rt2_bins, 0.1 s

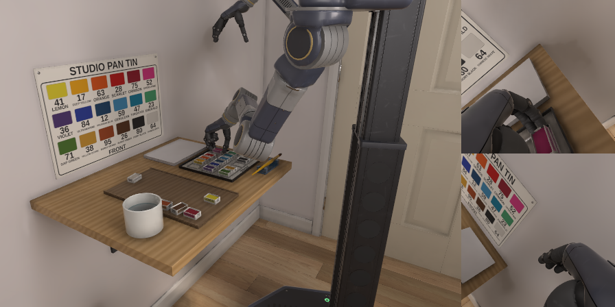R 365 -382 410, 0 0 -100, 100 0 0, 96, tips 15 -12 123, 21 106 124, 4 106 125, -13 107 122, -28 104 102. L 384 -229 24, 2 -1 -100, -93 36 -3, 34, tips 14 -21 124, 23 -70 125, 6 -70 125, -10 -43 56, -22 -42 51. Base. Camera 117 965 495, 17 -91 -37, -98 -18 0

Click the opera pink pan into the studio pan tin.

0 128 128 128 128 128 128 0 128 128 128 128 128 128 128 128 128 128 128 128 128 128 128 128 128 127 128 128 128 205 128 128 128 128 128 128 128 128 128 128 128 128 128 128 128 128 128 128
